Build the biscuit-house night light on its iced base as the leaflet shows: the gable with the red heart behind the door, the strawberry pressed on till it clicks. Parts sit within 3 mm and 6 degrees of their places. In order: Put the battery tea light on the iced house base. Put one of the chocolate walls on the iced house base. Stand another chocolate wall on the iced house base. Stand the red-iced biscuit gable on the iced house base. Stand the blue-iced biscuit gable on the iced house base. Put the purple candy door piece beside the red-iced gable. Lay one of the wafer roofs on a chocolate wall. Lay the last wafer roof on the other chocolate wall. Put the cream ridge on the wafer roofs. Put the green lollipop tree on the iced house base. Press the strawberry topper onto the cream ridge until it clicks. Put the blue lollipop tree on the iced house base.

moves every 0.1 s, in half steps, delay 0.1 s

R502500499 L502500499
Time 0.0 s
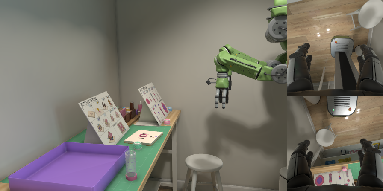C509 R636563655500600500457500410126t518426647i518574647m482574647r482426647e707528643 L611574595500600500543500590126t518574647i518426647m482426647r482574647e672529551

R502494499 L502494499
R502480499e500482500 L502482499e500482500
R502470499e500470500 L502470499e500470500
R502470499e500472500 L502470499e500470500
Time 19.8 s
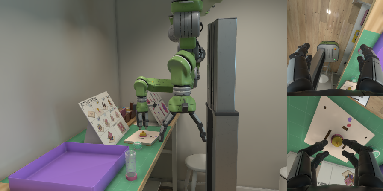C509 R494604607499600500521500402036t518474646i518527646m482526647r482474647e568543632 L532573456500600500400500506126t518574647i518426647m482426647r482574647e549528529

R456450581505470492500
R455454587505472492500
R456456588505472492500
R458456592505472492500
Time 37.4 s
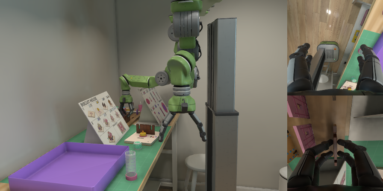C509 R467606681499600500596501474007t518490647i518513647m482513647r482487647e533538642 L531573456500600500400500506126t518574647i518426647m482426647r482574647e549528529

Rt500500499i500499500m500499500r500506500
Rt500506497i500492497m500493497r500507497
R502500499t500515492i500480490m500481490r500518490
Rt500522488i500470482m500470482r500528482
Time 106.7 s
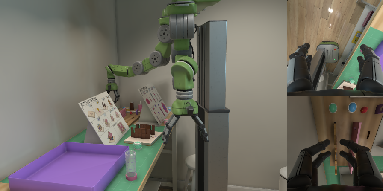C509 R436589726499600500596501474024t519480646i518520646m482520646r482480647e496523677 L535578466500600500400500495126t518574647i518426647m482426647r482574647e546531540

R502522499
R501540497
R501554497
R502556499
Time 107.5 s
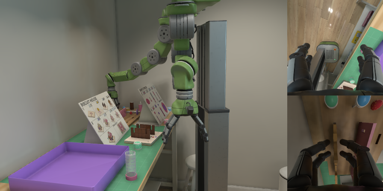C509 R436606726500600499596499474024t519480646i518520646m482520646r482480647e494524678 L535578466500600500400500495126t518574647i518426647m482426647r482574647e546531540

hold
hold
Rt500502500i500498500m500498500r500503500
Rt500504500i500496500m500496500r500505500
Rt500504500i500496500m500496500r500505500
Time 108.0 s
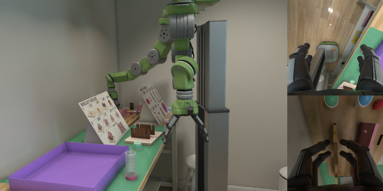C509 R436607726500600500596500474023t519481646i518520646m482520646r482480647e493524679 L536578466500600500400500495126t518574647i518426647m482426647r482574647e546531540

Rt500504500i500496500m500496500r500505500
Rt500504500i500496500m500496500r500505500
Rt500504500i500496500m500496500r500505500
Rt500504500i500495500m500496500r500505500
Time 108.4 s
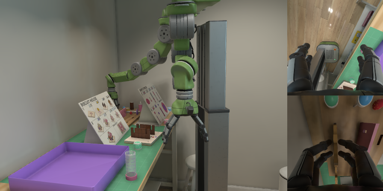C509 R436607726500600500596500474013t519486646i518515646m482515646r482486647e493524679 L535578466500600500400500495126t518574647i518426647m482426647r482574647e546531540

Rt500504500i500495500m500496500r500505500
Rt500504500i500495500m500496500r500505500
Rt499500500i500499499m500499500r500502499
Rt500505498i500491496m500492497r500509496
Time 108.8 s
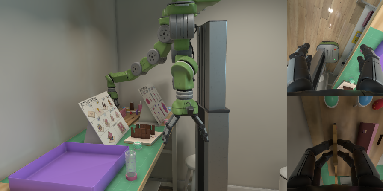C509 R436606726500600500596500474005t519490647i518511647m482512647r482490648e493524679 L536578466500600500400500495126t518574647i518426647m482426647r482574647e546531540

Rt500510495i500484492m500485493r500516492
R502496499t500513493i500480490m500480490r500520489
R502486499
R502470499t500512494r500519490
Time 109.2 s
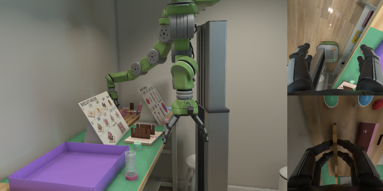C509 R436606726500600500596500474003t518491646i518510646m482510646r482492646e493524679 L535578466500600500400500495126t518574647i518426647m482426647r482574647e546531540

R504448498
R504426498
R504406494500502500500
R506396490
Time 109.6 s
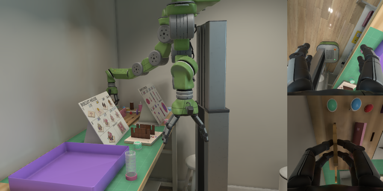C509 R436594726500600500596500473003t518491646i518510646m482510646r482492646e495524677 L535578466500600500400500495126t518574647i518426647m482426647r482574647e546531540

R512394479499502498500
R520400464499502498500
R530416443499502498500
R541434427499502498500
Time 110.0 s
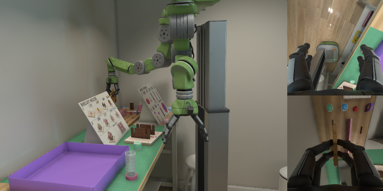C509 R439573720499600501596501472003t518491646i518510646m482510646r482492646e499522673 L535578466500600500400500495126t518574647i518426647m482426647r482574647e546531540

R550458414499502498500
R553478406
R554496403498502496500
R554506403
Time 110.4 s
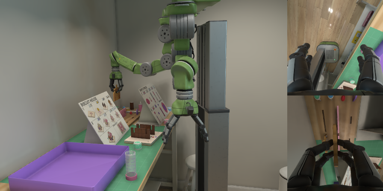C509 R449565702499600501595502470003t518491646i518510646m482510646r482492646e509524661 L536578466500600500400500495126t518574647i518426647m482426647r482574647e546531540

R552510404496502497500
R549510403e565502447
R540512399496502497500e561500451
R529512395499502498500e553506459
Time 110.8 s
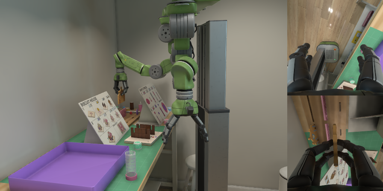C509 R459567681499600501595501469003t518491646i518510646m482510646r482492646e523528649 L535578466500600500400500495126t518574647i518426647m482426647r482574647e546531540

R517516392499502498500e540514468
R504514392499504498500e531508476
R496514393e518502482
R494512394497502499500e512504488
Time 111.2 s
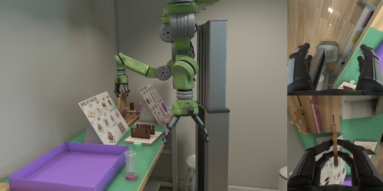C509 R462570659500600502594501467003t518491646i518510646m482510646r482492646e533530641 L536578465500600500400500495126t518574647i518426647m482426647r482574647e546531540

R509512394497504499500
R529512398
R550510405498502501500
R568510414498502501500
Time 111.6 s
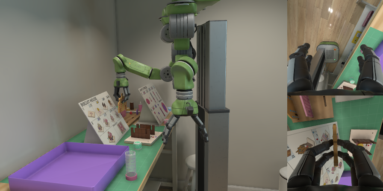C509 R465573637500600501594500465003t518491646i518510646m482510646r482492646e537531639 L535578465500600500400500495126t518574647i518426647m482426647r482574647e546531540

R579510424
R583510429497502499500
R584510431
R584512431497502499500
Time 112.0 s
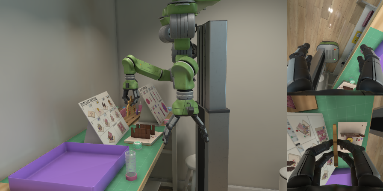C509 R481574620499600501593501463003t518491646i518510646m482510646r482492646e550534641 L536578465500600500400500495126t518574647i518426647m482426647r482574647e546531540

R583516432
R582522434499502498500
R573532440
R561540451498502496500r499518491
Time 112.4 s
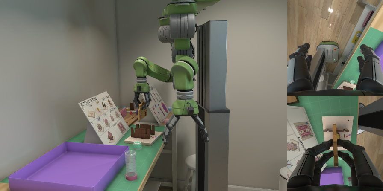C509 R498578606499600501593502462003t518491646i518510646m482510646r482492646e557537649 L536578465500600500400500495126t518574647i518426647m482426647r482574647e546531540

R538538468
R517530485
R506516495
hold
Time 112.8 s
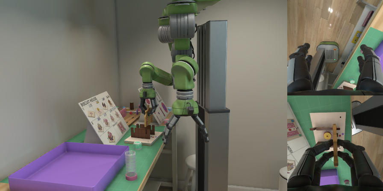C509 R505585600500600501592500461003t518491646i518510646m482510646r482492646e556541654 L536578465500600500400500495126t518574647i518426647m482426647r482574647e546531540

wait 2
R501500502
hold
R500502504
hold
